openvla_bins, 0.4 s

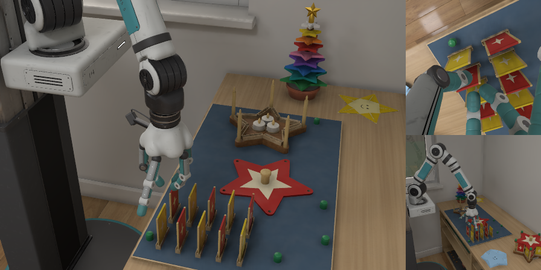R -73 97 1033, 0 83 55, 100 4 -5, 16, tips 0 -16 147, 112 -37 130, 9 13 147, -9 13 147, -113 -37 129. Base. Camera 1561, 0 -84 -54

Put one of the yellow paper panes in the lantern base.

117 157 125 127 159 148 26 128 128 128 128 128 128 128 128 128 128 128 128 128 128 128 128 128 128
